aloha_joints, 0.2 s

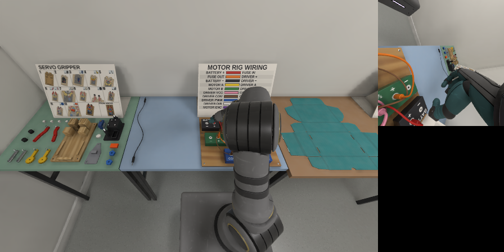R joints -34 25 -55 112 -112 -76 20, 461 31 161, 39 9 -92, -18 98 2, 19, tips 14 18 91, 14 61 91, 6 37 63. Torso joints 556. Base. Head 0 52. Camera 15 159 701, 62 0 -79, 0 -100 0
[-0.590, 0.435, -0.957, 1.952, -1.955, -1.321, 0.348, 0.23, 0.014, 0.018, 0.091, 0.014, 0.061, 0.091, 0.006, 0.037, 0.063, 0.556, 0.000, 0.000, 0.000, -0.001, 0.907]

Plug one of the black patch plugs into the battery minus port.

[-0.806, 0.411, -0.921, 1.932, -2.026, -1.252, 0.726, 0.23, 0.013, 0.018, 0.091, 0.013, 0.061, 0.091, 0.005, 0.037, 0.063, 0.556, 0.000, 0.000, 0.000, -0.001, 0.907]
